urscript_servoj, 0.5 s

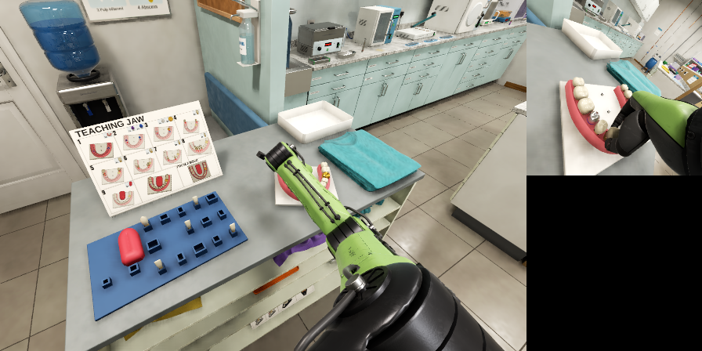R joints 22 40 78 -95 73, 490 -551 61, -1 -2 -100, 4 -100 2, 8, tips 15 30 124, 15 62 125, 7 44 69, -10 40 61. Torso joints 780. Base. Head -42 42. Camera 112 -57 662, 55 -50 -67, -67 -74 0
servoj([0.3898, 0.6977, 1.3640, -1.6534, 1.2816])
rq_move(233)
set_thumb([0.015, 0.030, 0.124])
set_index([0.015, 0.062, 0.125])
set_middle([0.007, 0.044, 0.069])
set_ring([-0.010, 0.040, 0.061])
set_torso([0.780])
set_base([0.000, 0.000, 0.0000])
set_head([-0.7317, 0.7324])

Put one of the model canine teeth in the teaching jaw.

servoj([0.3874, 0.6922, 1.3562, -1.6432, 1.2852])
rq_move(237)
set_thumb([0.016, 0.030, 0.124])
set_middle([0.006, 0.044, 0.070])
set_ring([-0.010, 0.040, 0.062])
set_base([0.000, 0.000, -0.0001])
